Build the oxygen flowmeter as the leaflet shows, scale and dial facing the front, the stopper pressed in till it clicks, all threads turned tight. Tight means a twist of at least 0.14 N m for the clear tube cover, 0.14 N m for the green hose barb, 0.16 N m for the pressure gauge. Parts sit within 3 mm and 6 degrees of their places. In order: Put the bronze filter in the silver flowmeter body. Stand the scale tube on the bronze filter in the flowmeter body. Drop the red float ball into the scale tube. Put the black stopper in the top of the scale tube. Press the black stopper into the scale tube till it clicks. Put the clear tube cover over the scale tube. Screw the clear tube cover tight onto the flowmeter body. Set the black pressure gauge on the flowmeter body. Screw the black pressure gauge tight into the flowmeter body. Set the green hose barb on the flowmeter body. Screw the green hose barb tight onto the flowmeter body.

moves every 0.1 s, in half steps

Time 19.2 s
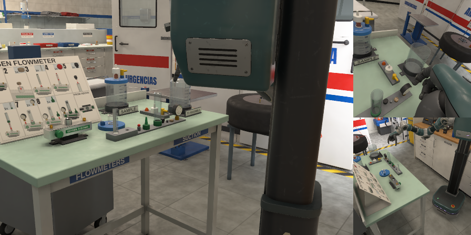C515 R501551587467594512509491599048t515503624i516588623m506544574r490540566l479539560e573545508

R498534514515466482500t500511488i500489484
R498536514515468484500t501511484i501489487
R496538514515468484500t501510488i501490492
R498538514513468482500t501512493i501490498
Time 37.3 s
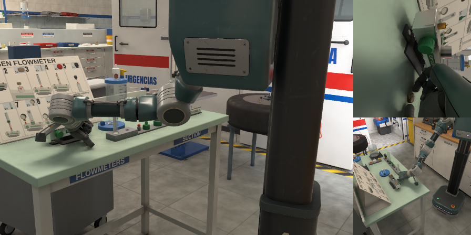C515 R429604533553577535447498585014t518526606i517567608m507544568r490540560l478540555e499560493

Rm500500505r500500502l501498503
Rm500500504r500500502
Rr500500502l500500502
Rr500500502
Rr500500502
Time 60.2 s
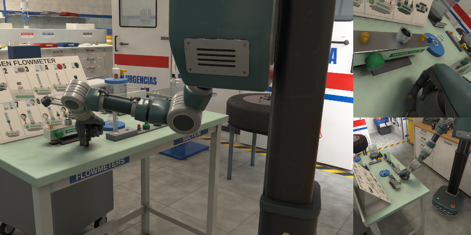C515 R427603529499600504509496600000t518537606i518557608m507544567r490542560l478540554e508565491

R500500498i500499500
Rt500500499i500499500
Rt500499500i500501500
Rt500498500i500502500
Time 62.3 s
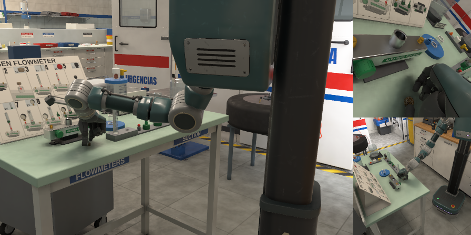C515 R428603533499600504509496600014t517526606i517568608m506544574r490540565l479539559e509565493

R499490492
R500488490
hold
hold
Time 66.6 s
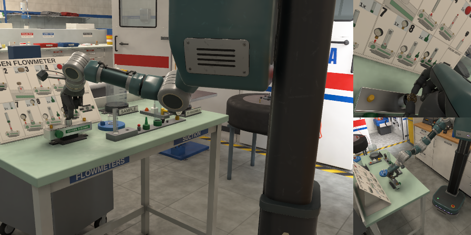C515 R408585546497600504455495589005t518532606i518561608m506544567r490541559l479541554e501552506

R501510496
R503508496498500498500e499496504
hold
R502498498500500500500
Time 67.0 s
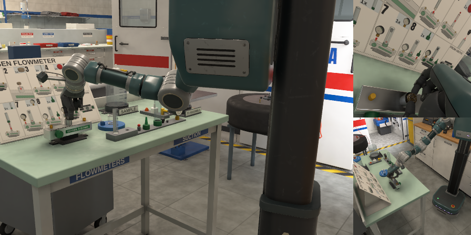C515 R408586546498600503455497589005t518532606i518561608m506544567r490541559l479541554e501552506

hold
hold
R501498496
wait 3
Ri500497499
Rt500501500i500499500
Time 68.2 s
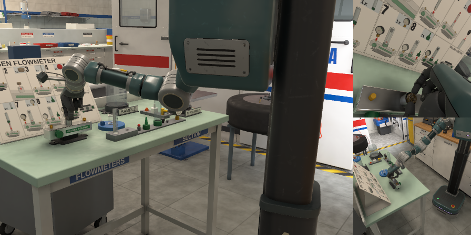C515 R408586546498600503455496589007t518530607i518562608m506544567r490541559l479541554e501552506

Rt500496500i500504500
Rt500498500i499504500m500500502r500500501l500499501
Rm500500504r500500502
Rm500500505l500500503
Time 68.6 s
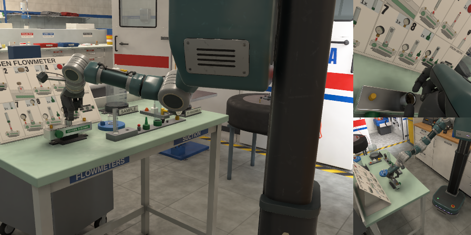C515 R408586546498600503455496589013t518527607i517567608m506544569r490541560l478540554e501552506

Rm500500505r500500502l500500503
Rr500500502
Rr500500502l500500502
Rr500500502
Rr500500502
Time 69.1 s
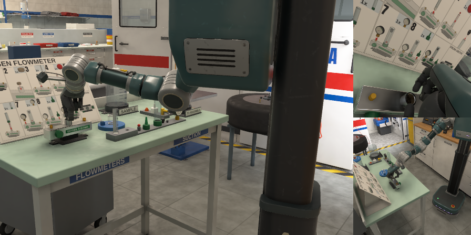C515 R408586546498600503455496589013t518527607i517567608m506543574r490541564l478540558e501552506

Rr500500502
R502492498t499497500i500502500m500500501l501499501
R502478498500500502500r500499501
R510462500496504512500
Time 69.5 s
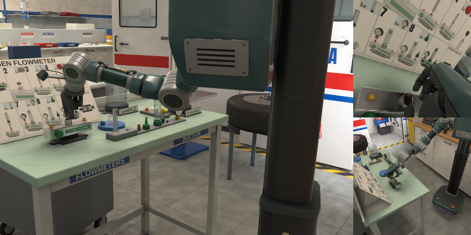C515 R408584546497600503455496589016t517525607i517569608m506543574r490540566l479539559e502552506

R526448500492510523500i500500499
R554448502489514531500
R580452506489514535500
R598468509488514537500
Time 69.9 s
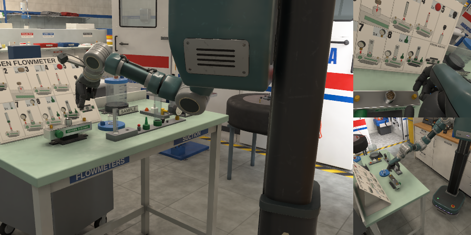C515 R419574547475597497464493593016t517524607i517569607m506543574r490540566l479539559e515556509

R606480508488514537500
R608492509489514535500
R608500509489514535500
R608512509489514535500
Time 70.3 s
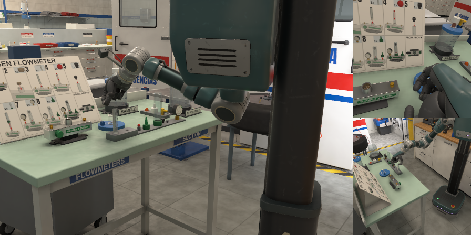C515 R440572549451587494475493597016t517524607i517569607m506543574r490540566l479539559e541561505

R606522508489514535500e625516438
R594538508491514535500
R573556509491514535500
R543562507489514535500
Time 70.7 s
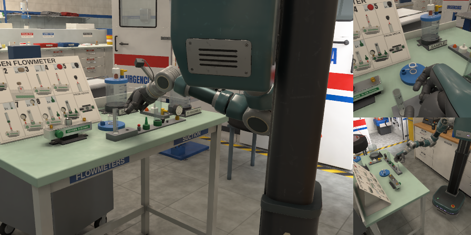C515 R456580551431572493486495599016t517524607i517569607m506543574r490540566l479539559e563565490

R510554502489514535500
R490536498492512527500
hold
R496502497499502504500
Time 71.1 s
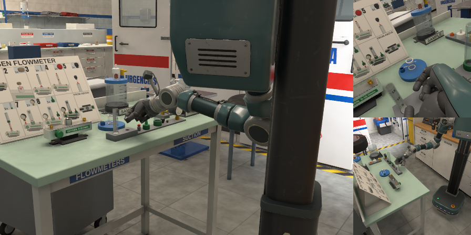C515 R455585552420560495492498600016t517524607i517569607m506543574r490540566l479539559e562569480

hold
hold
R482512497
R464524497
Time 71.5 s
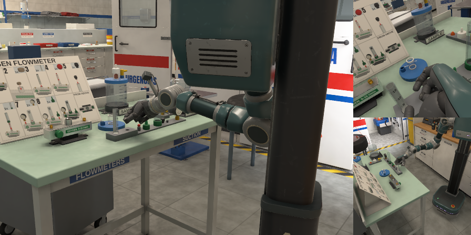C515 R454587551420560495493499600016t517524607i517569607m506543574r490540566l479539559e561570479

R460528496
R466522495
R474516496
R481512495
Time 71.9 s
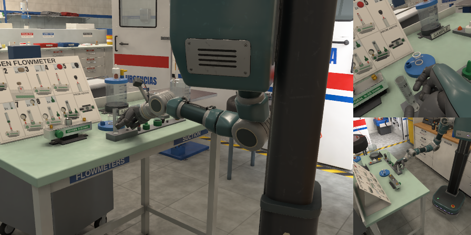C515 R447592551420560495492499600016t517524607i517569607m506543574r490540566l479539559e554572479

R490506497
hold
R500498498
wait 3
Rt500503500i500498500
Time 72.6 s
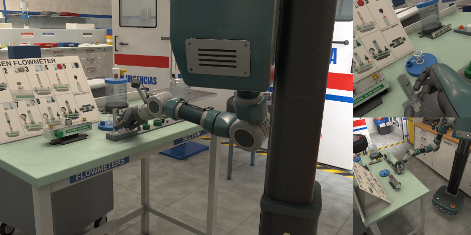C515 R446592551420560495493499600016t517525607i517569607m506543574r490540566l479539559e552573478

Rt500505500i500495501
hold
Ri501495500
Rt501502500i501494500
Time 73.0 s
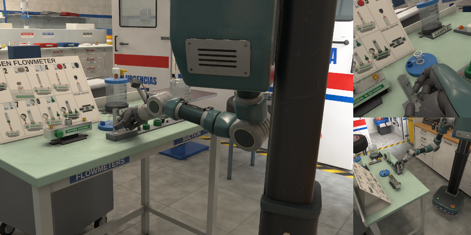C515 R446592551420560495493499600009t517529607i518563608m506543574r490540566l479539559e552573478

Ri501494500
Rt500502500i500495500
Rt500499499i500499499
Rt500502498i500497497m500500498r500500499l500500499
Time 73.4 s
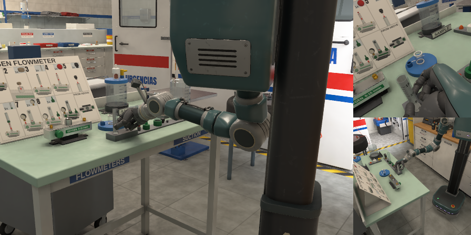C515 R446592551420560495493499600007t517529606i518560608m506543574r490540566l479539559e552573478

Rt500504498i501496497m500500497r500500497l500500497
R500496498m500500497l501500497
R500488498t501504499i501495498m500500497r500500497
R500480498t500503499m500500497r500500497l501501498
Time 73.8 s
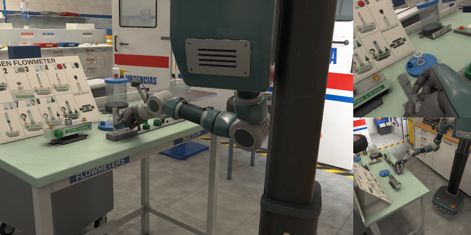C515 R446591551420560495493498600005t518532606i518560608m506543570r490540562l479539556e552573478

R502474498m500500497l501501498
R500472498m500500497r500500497l500500498
R492464497m500500497l500500498
R477456492m500500497r500501497l500500498
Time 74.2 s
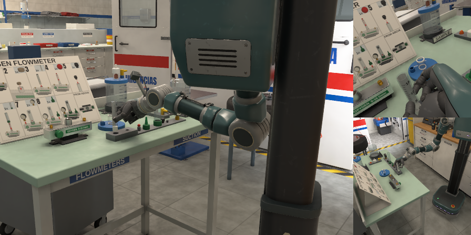C515 R445585551420560495493499600005t518532606i518560608m506543566r490540559l479540553e552573479

R447448490e451502517
R419444486500502500500m500501497l500501498e422504518
R399446485
R391454483r500501499
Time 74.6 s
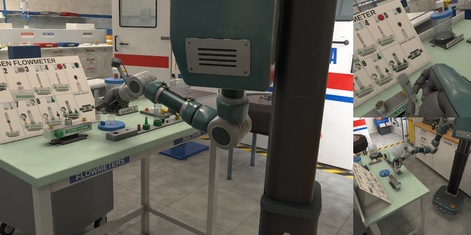C515 R428575549420560496494499600005t518532606i518560608m506544563r490541557l478541551e538574482

R391462483
R396472482
R415488485500502500500r499501499l500501500
R439504487
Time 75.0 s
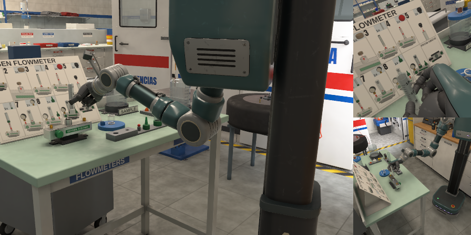C515 R409571546420560496495499600005t518532606i518560608m506544563r490542556l478542551e517572482

R469508491
hold
hold
hold
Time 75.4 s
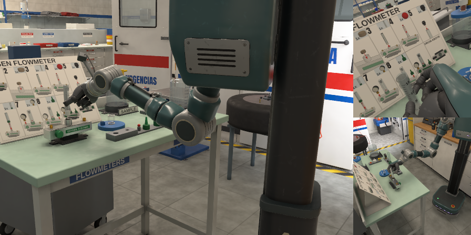C515 R406572546420560496495499600005t518532606i518560608m506544563r490542556l478542551e514572481

hold
R502508498
R502518498502500498500
R503522496
R501518496
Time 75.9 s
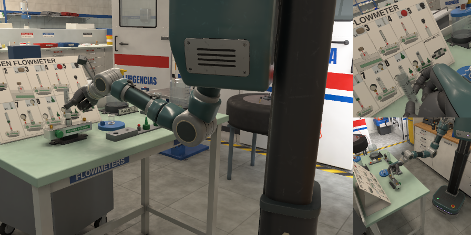C515 R406575546421561497495498600005t518532606i518560608m506544563r490542556l478542551e514572481

R500516498
R502516498e505500507
hold
hold
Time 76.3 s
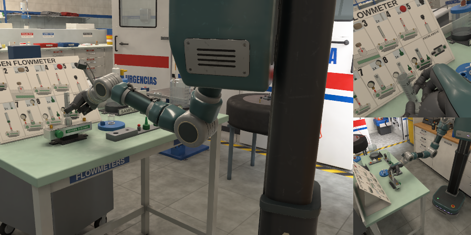C515 R406578546421561497495498600005t518532606i518560608m506544563r490542556l478542551e515572481

hold
hold
hold
Rt500501499i501497499
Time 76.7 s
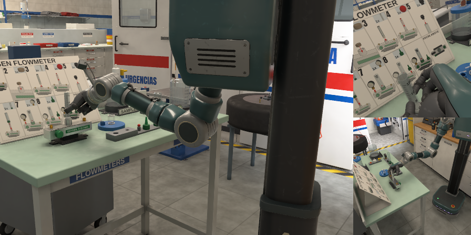C515 R406578546421561497495498600005t518532606i518560608m506544563r490542556l478542551e515572481

Rt501500500i500499500
Rt500499500i500501500
Rt500498500i500502500
R500500498t500497500i500502499
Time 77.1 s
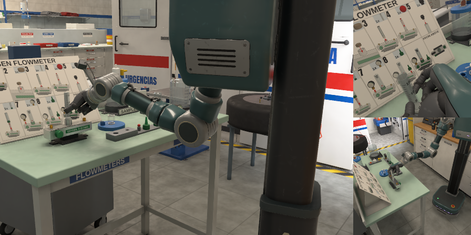C515 R406578546421561497495498600008t518530607i518562609m506544563r490542556l478542551e515572481

Rt500496501i500503500
Rt499493501i499508500m500499504r500500503l501498502
Rt499496500i499507500m500500506r500499504l500499503
Rt499498499i499504499m500500506r501497504l501498505
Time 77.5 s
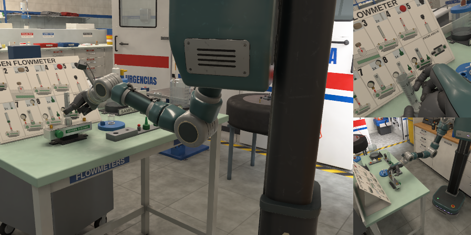C515 R406578546421561497495498600017t517524607i517569608m506544568r490541559l478541553e515572481

Rm500500506r500499505l500499504
Rm500499505r500500504
Rm500500504r500501503l500500502
Rm500500502r500500502
Rr500500502l501500502
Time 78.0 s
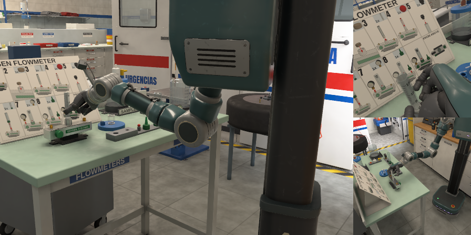C515 R406578546421561497495498600017t517524606i517569608m506543574r490540565l478540558e515572481

hold
R503496496t500503500i500497500l501499502
R512494498t500502500i500498500l500499501
R524490500500498500500t500504499i500496499m500500498r500500498l500500498
R530490503505492495500t500501500i500499500m500500501r500500501l500501500
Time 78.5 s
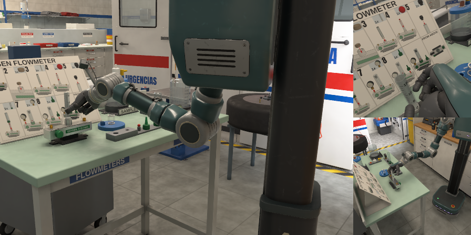C515 R408578546421561497494499600013t517527606i517567607m506543574r490541565l479539559e517573481

R530488505509484491500i500498499m500500499r500499500
R533492507512476486500i500499501m500500501r500500501l500500501
R541498512513472484500i500499500
R548502519515470482500t500503499i500496499m500500499r500501498l500500498
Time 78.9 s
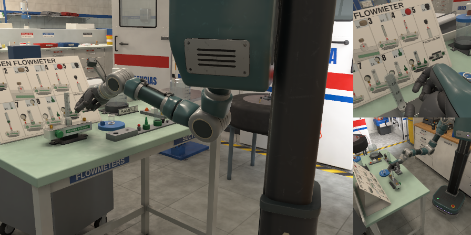C515 R415576548427568491480492598012t517527606i517566608m506543574r490540566l478539559e527570491

R551504524515470482500t500501500i500500501m500500501r500500501l501500500
R555506525517470482500i500501500r500500501
R555510525515470482500
R555510527515470482500
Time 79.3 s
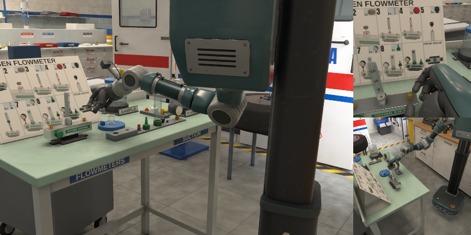C515 R426578553439578485459485590011t517529606i518566607m506543574r490540566l479539559e540562504

R552510528515470482500
R555512527515470482500e554432559
R555512527515470482500e548428554
R553510526517470484500e541430549
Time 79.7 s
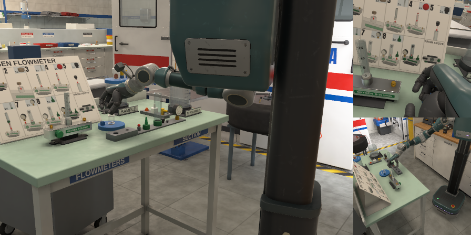C515 R437581558454587482439483577011t517528606i518566607m506543575r490540566l479539559e551549516

R553512526515470484500
R553514526515472482500
R553512526515472482500
R551512524517470482500
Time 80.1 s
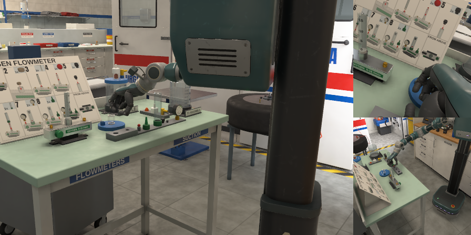C515 R447584564468593484423484561011t517528606i518566607m506543575r490540566l479539559e557536523

R553512524515470482500
R551514524515470482500
R549514524515470482500
R542512519517470482500
